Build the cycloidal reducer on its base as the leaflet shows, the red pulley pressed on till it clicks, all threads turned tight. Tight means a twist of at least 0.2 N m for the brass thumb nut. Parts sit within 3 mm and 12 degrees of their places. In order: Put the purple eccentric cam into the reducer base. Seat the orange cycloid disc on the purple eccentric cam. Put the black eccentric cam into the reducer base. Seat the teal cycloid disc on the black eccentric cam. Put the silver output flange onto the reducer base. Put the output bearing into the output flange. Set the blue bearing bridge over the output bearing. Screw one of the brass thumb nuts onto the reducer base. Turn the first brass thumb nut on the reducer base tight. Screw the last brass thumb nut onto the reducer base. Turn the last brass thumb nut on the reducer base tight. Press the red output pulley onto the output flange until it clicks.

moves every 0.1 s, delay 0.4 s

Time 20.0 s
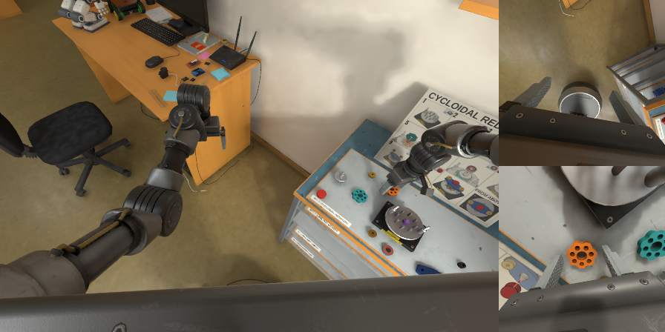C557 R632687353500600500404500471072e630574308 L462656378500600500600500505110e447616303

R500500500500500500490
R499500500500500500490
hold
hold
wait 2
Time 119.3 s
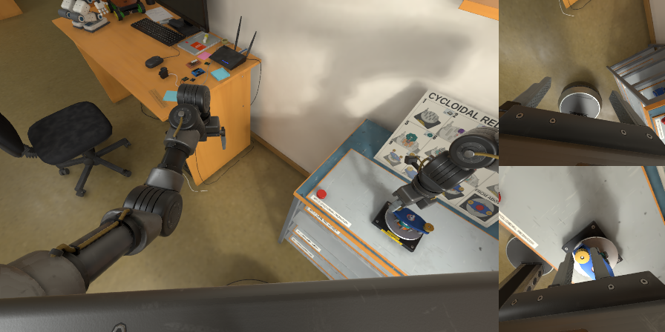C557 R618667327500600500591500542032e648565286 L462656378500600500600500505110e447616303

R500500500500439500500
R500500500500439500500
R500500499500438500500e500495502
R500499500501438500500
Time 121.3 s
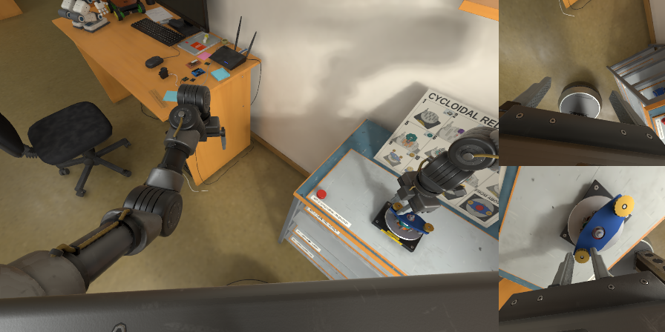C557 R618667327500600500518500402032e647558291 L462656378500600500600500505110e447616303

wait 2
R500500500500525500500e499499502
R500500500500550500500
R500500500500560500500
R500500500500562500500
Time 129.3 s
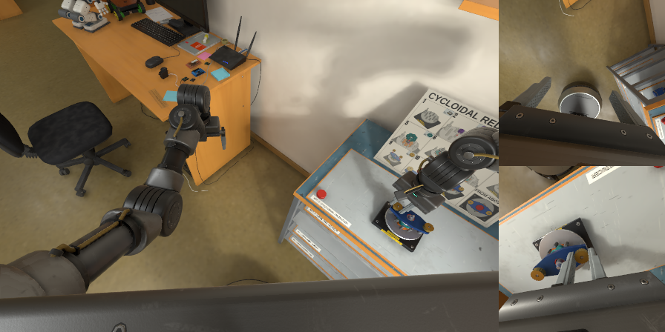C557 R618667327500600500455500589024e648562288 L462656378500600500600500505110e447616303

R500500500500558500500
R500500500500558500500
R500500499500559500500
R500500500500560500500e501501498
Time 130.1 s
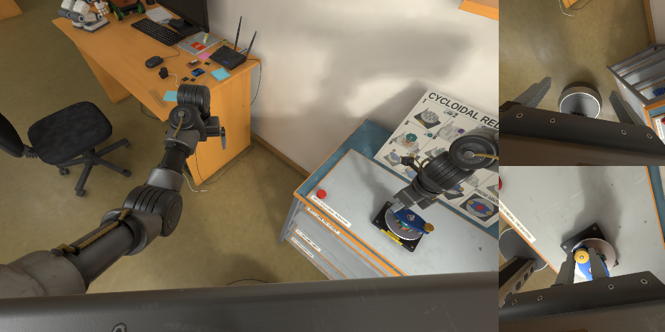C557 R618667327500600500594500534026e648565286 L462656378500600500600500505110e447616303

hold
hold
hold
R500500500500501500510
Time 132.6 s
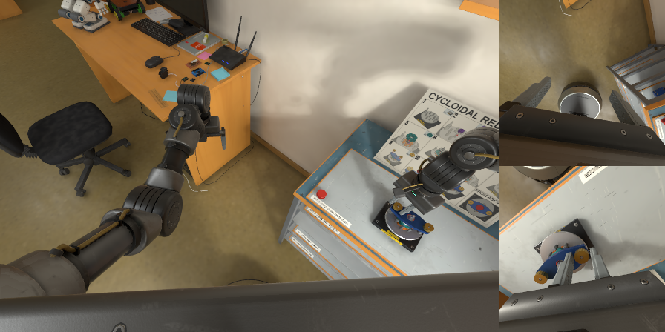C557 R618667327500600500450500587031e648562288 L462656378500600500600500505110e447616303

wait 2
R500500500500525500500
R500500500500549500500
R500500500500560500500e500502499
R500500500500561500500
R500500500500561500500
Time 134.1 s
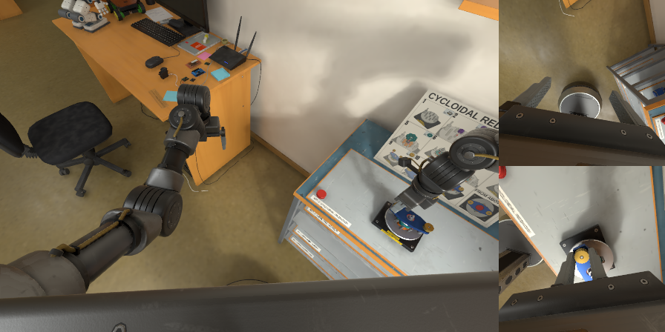C557 R618668327500600500589500545025e648565286 L462656378500600500600500505110e447616303

R500500500500515500500
hold
hold
R499500499500501500510
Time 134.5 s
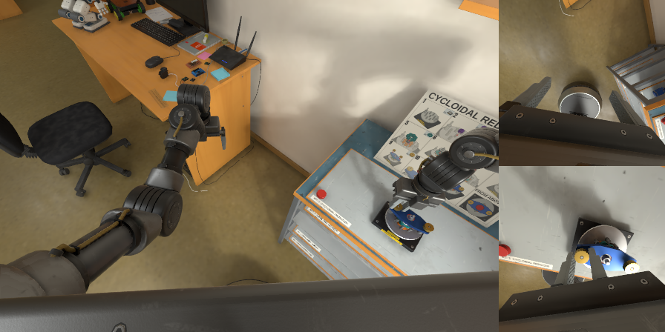C557 R618667327500600500590500456025e648566285 L462656378500600500600500505110e447616303

R499500499500500500509
hold
R500499501
hold
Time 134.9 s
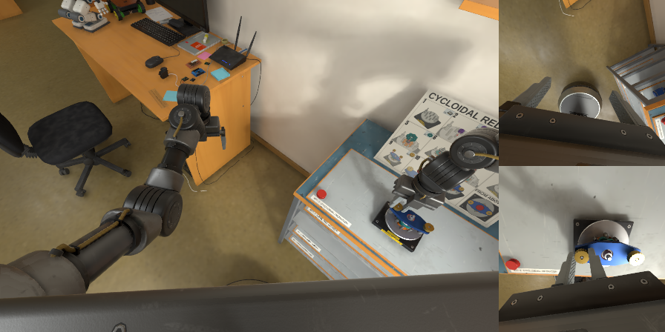C557 R618668327500600500587500452024e648566285 L462656378500600500600500505110e447616303

hold
hold
hold
hold
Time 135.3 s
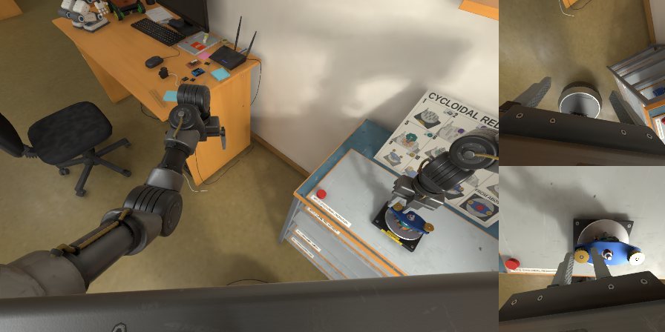C557 R618668327500600500588500452033e648566285 L462656378500600500600500505110e447616303

R500493499e501493501
R499486500500500500521
R496482501
R491484503500499500500
R480491508500497500500
R468498513500494500500
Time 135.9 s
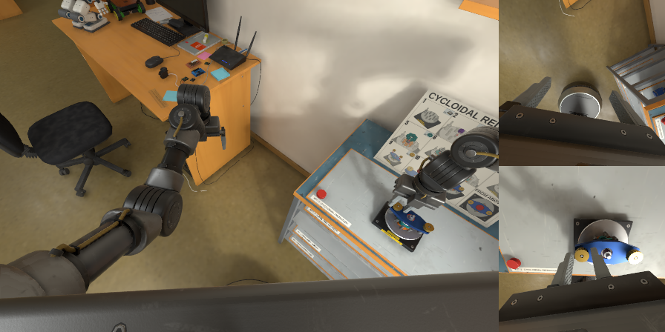C557 R618666327500600500587500451033e649565285 L462656378500600500600500505110e447616303

R456506518500492500500
R447512522500491500500
R443517523500490500500
R444520523500490500500
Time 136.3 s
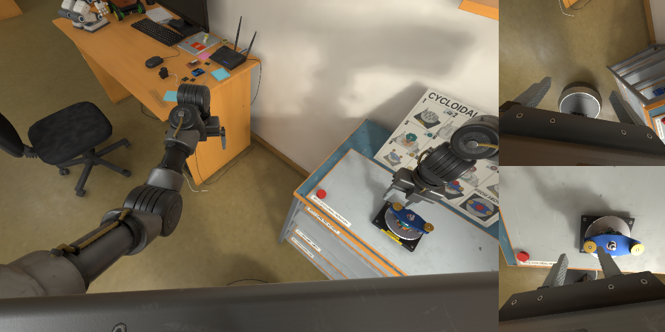C557 R612660330500600500589501454054e648563288 L462656378500600500600500505110e447616303

R445521522500491500500e455518540
R447522521500491500500
R453521518500492500500
R465521513500494500500
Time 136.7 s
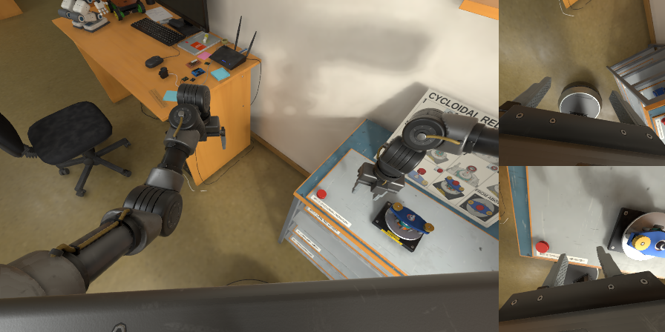C557 R590666338500600500594500467054e636570303 L462656378500600500600500505110e447616303

R480518508501496500500
R493513503
R499506500
hold
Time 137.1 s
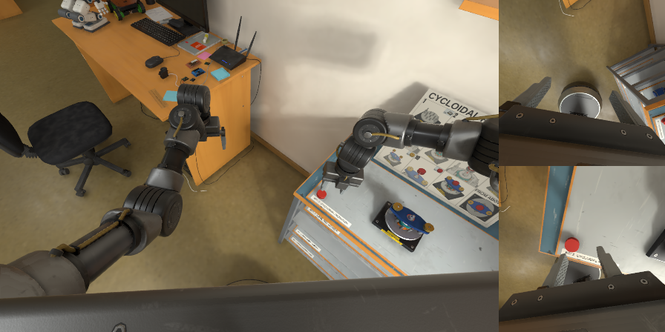C557 R570675346500600499598500478054e618578317 L462656378500600500600500505110e447616303

hold
hold
R500508501
R501516501
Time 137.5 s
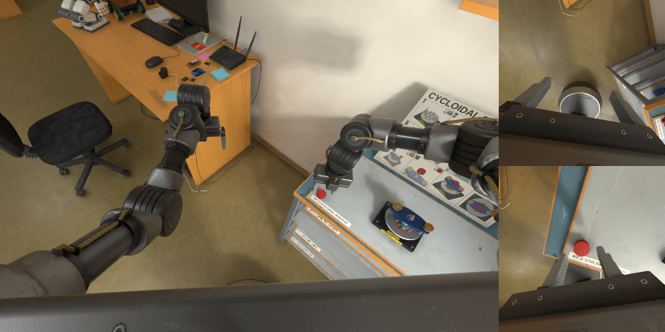C557 R566680348500600500598500481054e612582320 L462656378500600500600500505110e447616303

R501518500
R500515500
R499509499
hold
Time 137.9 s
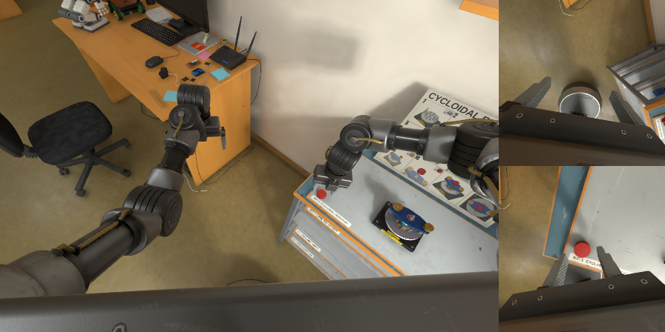C557 R566682348500600500598500480054e612583320 L462656378500600500600500505110e447616303

R500500500
R500500500500500500460
R500500500500500500460
R500499500500500500460
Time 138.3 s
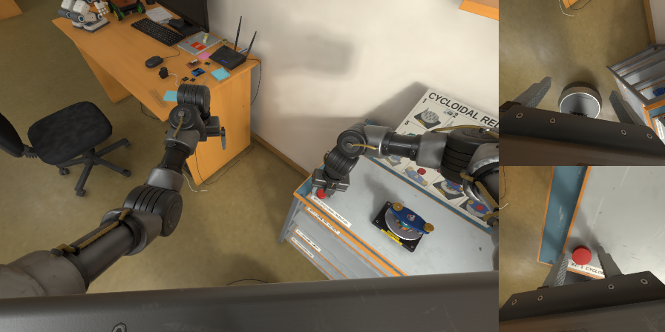C557 R566687348500600500598500481054e610587319 L462656378500600500600500505110e447616303

R500499500500500500460
R500500500500500500490
R500500500500500500490
R500500500500500500490
hold
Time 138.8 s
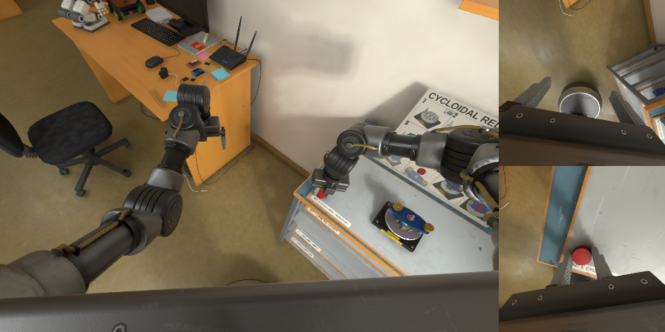C557 R566687348500600500598500481033e610587319 L462656378500600500600500505110e447616303

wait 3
R500493499
R503485498
R515476493500498500500e520482496
R529471486500497500500e532477489
R542470479500496500500e542475479
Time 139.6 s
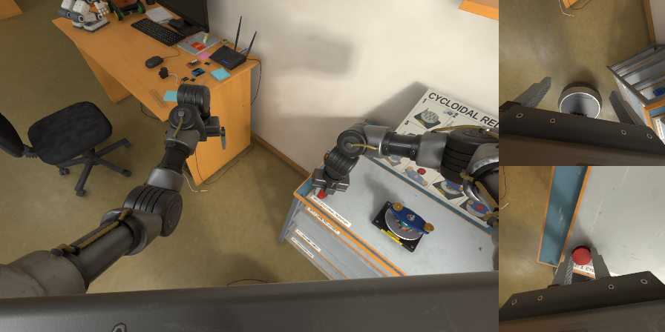C557 R566686348500600500598500481032e610586319 L462656378500600500600500505110e447616303

R549472475499495500500
R552472474499495500500
R551473475499495500500
R551475475500495500500
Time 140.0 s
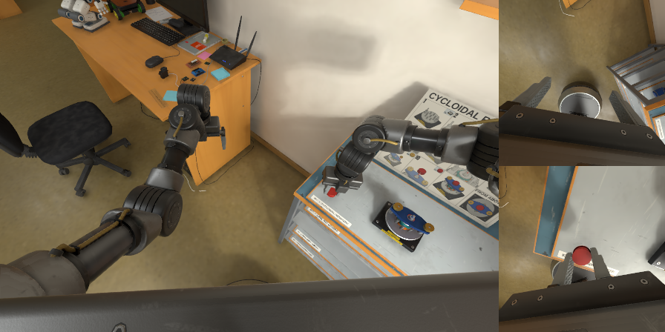C557 R574677344500600501599500483032e618580316 L462656378500600500600500505110e448616303

R552479474500494500500
R555484473500494500500
R554491473499495500500
R548498476499496500500
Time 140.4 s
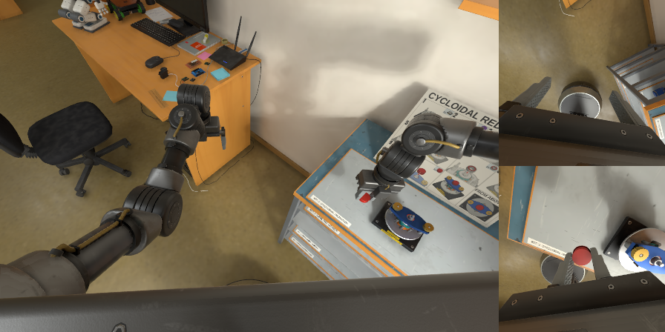C557 R596665334500600500600500491032e636570303 L462656378500600500600500505110e447616303

R537503482500497500500
R523506489500498499500
R510508495
hold
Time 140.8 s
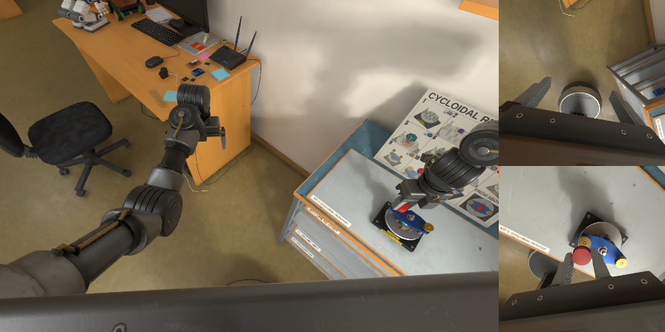C557 R618660323500600500600500499032e650562283 L462656378500600500600500505110e447616303

R500502500
R500500500
hold
hold
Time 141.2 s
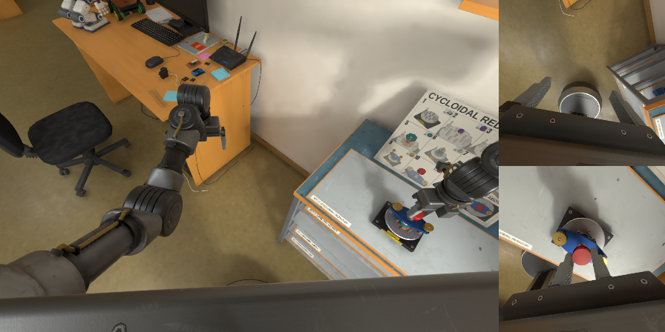C557 R626662319500600500600500501032e654560275 L462656378500600500600500505110e447616303

R499501500
R499503500
R500504500
R500504500
R500504500
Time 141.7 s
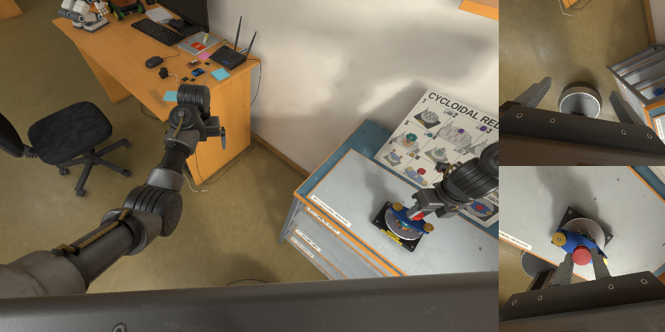C557 R626662319500600500600500501032e653560276 L462656378500600500600500505110e447616303

R500503500
R500502500
hold
hold
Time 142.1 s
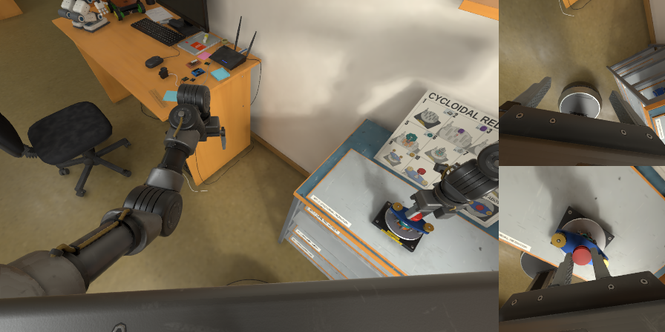C557 R626664319500600500600500501032e653561276 L462656378500600500600500505110e447616303

hold
R500502500
R500504500
R500505500
R500506500
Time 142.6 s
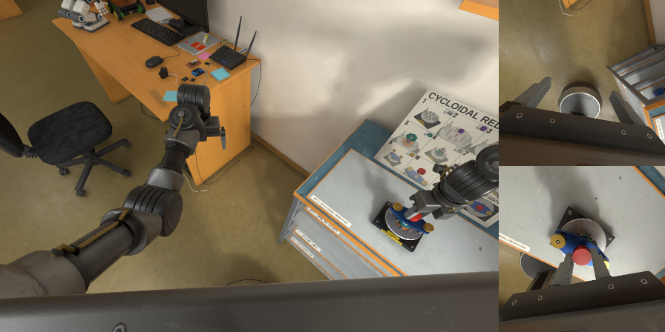C557 R626665319500600500600500501032e653561276 L462656378500600500600500505110e447616303

R500508500e499500503
R500511500
R500510500
hold
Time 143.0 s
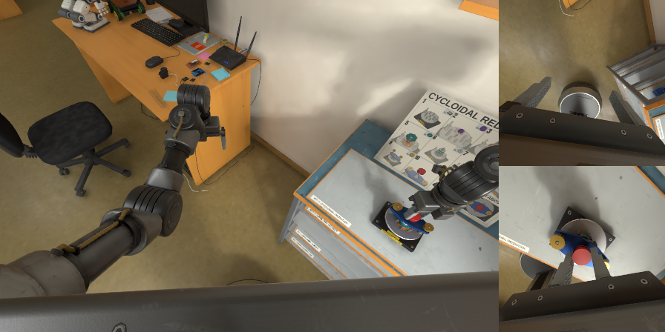C557 R627666319500600500600500501032e653562277 L462656378500600500600500505110e447616303

R500507499
R500504499
R500501500
R500499500
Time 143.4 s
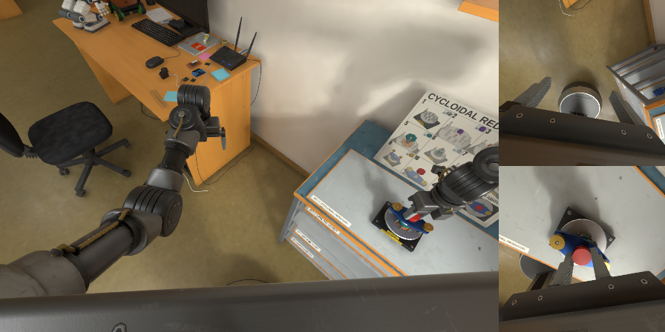C557 R627667319501600500600499501032e653562278 L463656378500600500600500505110e448616304

R499497500
R499496499
R500496500
hold
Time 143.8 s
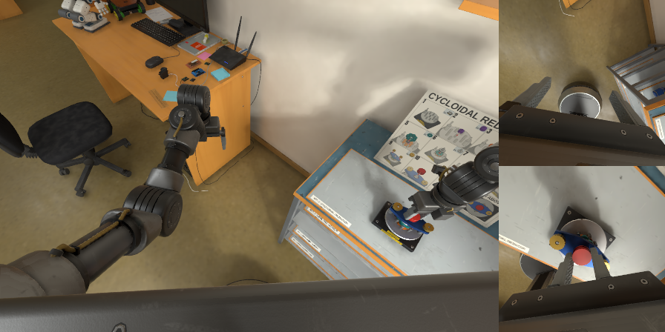C557 R626666319500600500600500501032e653561277 L462656378500600500600500505110e447616303

hold
R500499500501500500500
R500500500501500500514
R499501499
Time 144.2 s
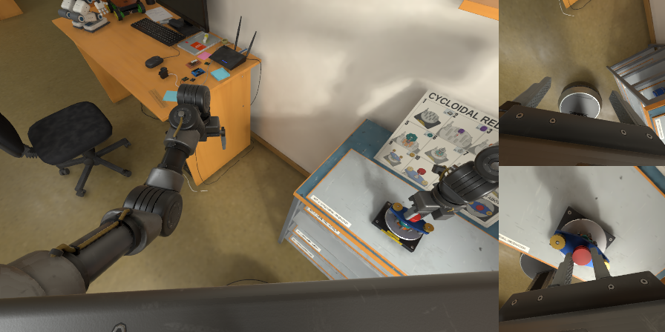C557 R626666318500600500600500501032e653561276 L462656378500600500600500505110e447616303

hold
hold
R500499500
R500494500
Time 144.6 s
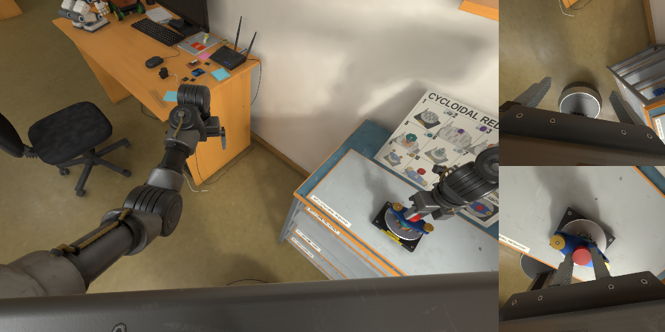C557 R627666319500600501600500501035e653561277 L462656378500600500600500505110e447616303

R500487499
R500477498
R500467496500500500524
R500463490
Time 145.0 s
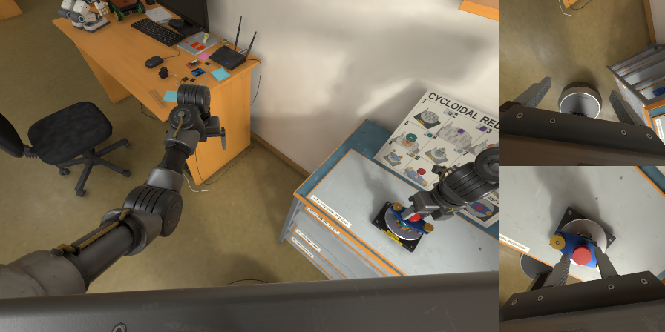C557 R626666319500600500600500501046e653561276 L462656378500600500600500505110e447616303

R501463483
R501467479
R501470478
R501477483
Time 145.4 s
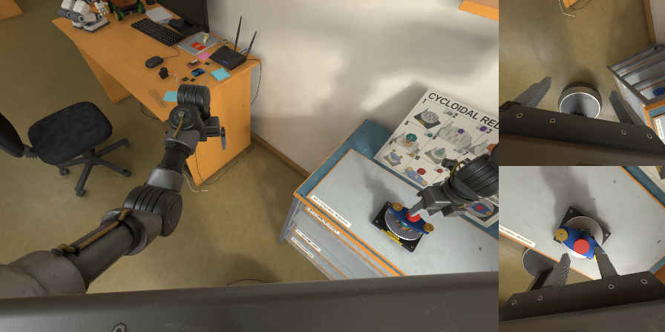C557 R626653317500600501600500501053e655556271 L462656378500600500600500505110e447616303

R500485489
R500493496
hold
hold
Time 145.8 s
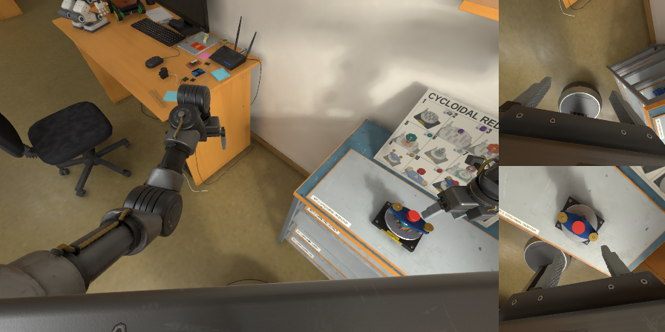C557 R627641309500600501600500501070e658551261 L462656378500600500600500505110e447616303

hold
hold
hold
hold
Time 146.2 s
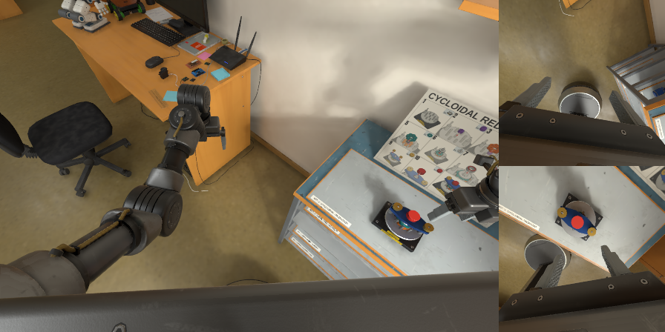C557 R627639308500600501600500501070e658550260 L462656378500600500600500505110e447616303

hold
hold
hold
hold
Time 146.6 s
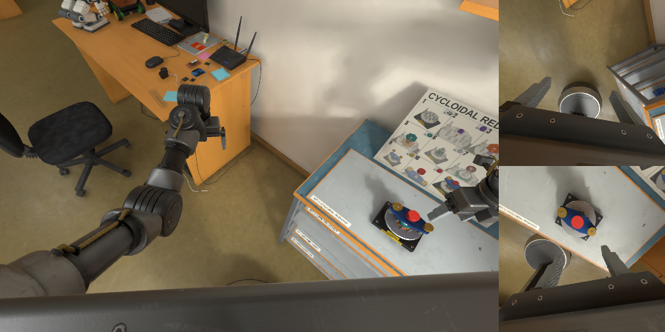C557 R627639308500600501600500501070e658550260 L462656378500600500600500505110e447616303

hold
hold
hold
hold
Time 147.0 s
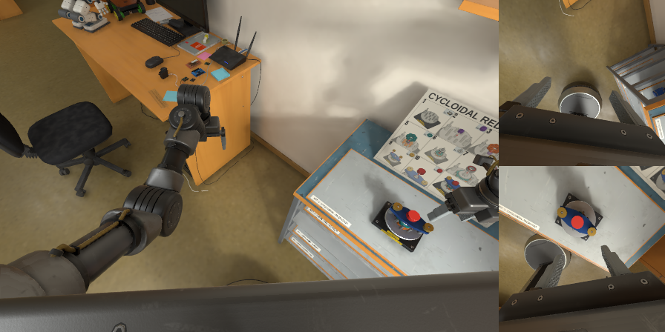C557 R627639308500600500600500501070e658550260 L462656378500600500600500505110e447616303

done
